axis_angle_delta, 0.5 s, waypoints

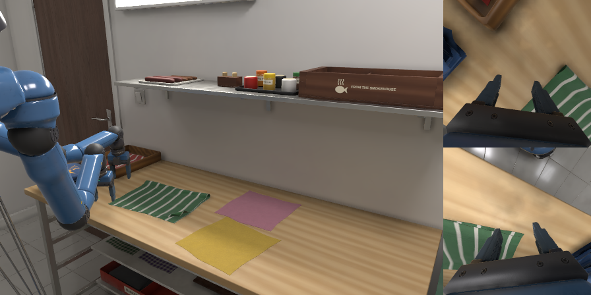R 490 74 63, 17 11 -98, -53 85 0, 64. L 706 209 60, 7 4 -100, 52 -85 1, 64. Base. Camera -409 -1121 724, 80 52 -30, 54 -84 -2

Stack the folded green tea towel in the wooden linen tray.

right position: 0.1 0.1 -0.1; rotation: -0.59 0.81 -0.01 0.1
left position: 0.1 0.0 -0.1
base: 3.3 4.4 -12.0
